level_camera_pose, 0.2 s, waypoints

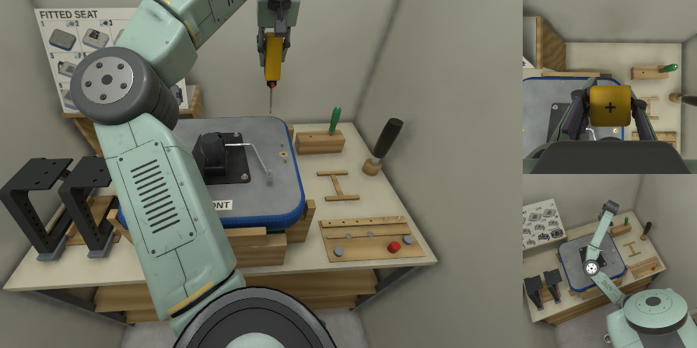R 29 195 613, -3 90 43, 100 0 7, 41. Base. Head -4 47. Camera 1329, 0 73 68, 100 0 0
R507549403497590543600500507041 B500500500 E500500

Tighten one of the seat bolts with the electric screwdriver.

R495547396497591542600500507032
